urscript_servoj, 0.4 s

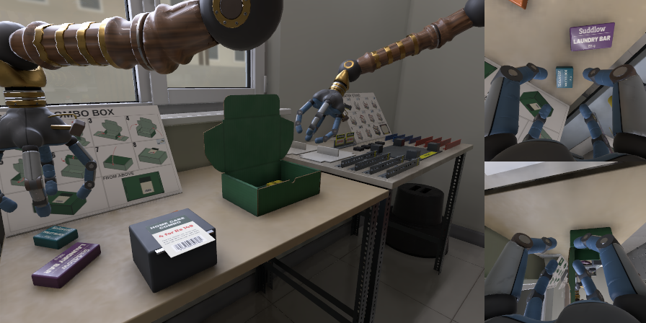R joints 62 65 -114 89 99 -43 -108, 661 -199 912, 12 61 -78, -60 68 43, 53, tips 0 -36 179, 37 0 179, 0 36 179, -36 0 179. L joints 17 37 26 58 -15 -91 -47, 696 589 864, 0 0 -100, -99 15 0, 99, tips 0 59 179, 59 0 178, 0 -59 179, -59 0 179. Torso joints 537. Base. Camera 57 583 1067, 76 -59 -26, -62 -79 -1
servoj([1.0765, 1.1279, -1.9862, 1.5504, 1.7295, -0.7488, -1.8894]) # right
rq_move(185) # right
set_thumb([0.000, -0.036, 0.179]) # right
set_index([0.037, 0.000, 0.179]) # right
set_middle([0.000, 0.036, 0.179]) # right
set_ring([-0.036, 0.000, 0.179]) # right
servoj([0.2881, 0.6371, 0.4500, 1.0135, -0.2577, -1.5959, -0.8135]) # left
rq_move(126) # left
set_thumb([0.000, 0.059, 0.179]) # left
set_index([0.059, 0.000, 0.178]) # left
set_middle([0.000, -0.059, 0.179]) # left
set_ring([-0.059, 0.000, 0.179]) # left
set_torso([0.537])
set_base([0.000, 0.000, 0.0000])

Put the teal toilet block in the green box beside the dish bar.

rq_move(186) # right
set_thumb([0.000, -0.037, 0.179]) # right
set_index([0.036, 0.000, 0.179]) # right
set_middle([0.000, 0.037, 0.179]) # right
servoj([0.3195, 0.6586, 0.4409, 0.8255, -0.2625, -1.4369, -0.7891]) # left
rq_move(137) # left
set_thumb([0.000, 0.056, 0.178]) # left
set_index([0.056, 0.000, 0.178]) # left
set_middle([0.000, -0.056, 0.179]) # left
set_ring([-0.055, 0.000, 0.178]) # left
set_base([0.000, 0.000, -0.0001])
